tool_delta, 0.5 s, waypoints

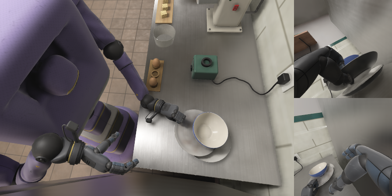R -116 497 50, 68 59 43, 57 -5 -82, 83, tips 17 -11 104, 26 92 107, 7 92 107. L 98 705 181, 80 38 -46, -33 93 18, 2, tips 20 -8 107, 26 -25 81, 7 -25 81. Camera 1681, -9 92 39, 100 10 0

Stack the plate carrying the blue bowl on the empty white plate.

R500500499500500500500 L500519523481500501498t498465493i500506492m500507491
